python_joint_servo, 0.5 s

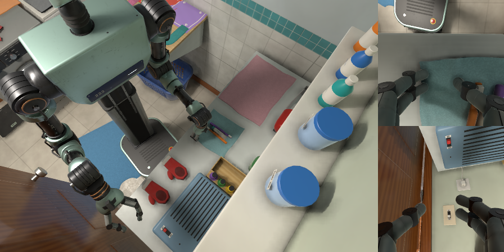R joints -4 12 137 7 -83 -81, 511 -261 1211, 77 0 -64, 0 100 0, 45, tips 0 -32 145, 12 31 146, -12 30 146. L joints -12 -2 98 -2 -85 -82, 344 225 878, 0 0 -100, -14 99 0, 37, tips 0 27 145, 12 -27 146, -12 -27 146. Torso joints 938. Base. Camera 617 -85 2033, -28 24 -93, 65 76 0
right.servo_j([-0.063, 0.207, 2.389, 0.124, -1.443, -1.419])
right.gripper.move(0.045)
right.move_thumb(0.000, -0.032, 0.145)
right.move_index(0.012, 0.031, 0.146)
right.move_middle(-0.012, 0.030, 0.146)
left.servo_j([-0.215, -0.038, 1.704, -0.036, -1.489, -1.432])
left.gripper.move(0.037)
left.move_thumb(0.000, 0.027, 0.145)
left.move_index(0.012, -0.027, 0.146)
left.move_middle(-0.012, -0.027, 0.146)
torso.move(0.938)
base.move(0.000, 0.000, 0.000)

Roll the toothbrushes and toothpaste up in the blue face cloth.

right.servo_j([-0.062, 0.204, 2.388, 0.122, -1.445, -1.422])
right.move_index(0.012, 0.031, 0.147)
right.move_middle(-0.012, 0.031, 0.146)
left.servo_j([-0.215, -0.034, 1.693, -0.034, -1.479, -1.431])
left.gripper.move(0.013)
left.move_thumb(0.000, 0.015, 0.144)
left.move_index(0.012, -0.015, 0.144)
left.move_middle(-0.012, -0.016, 0.145)
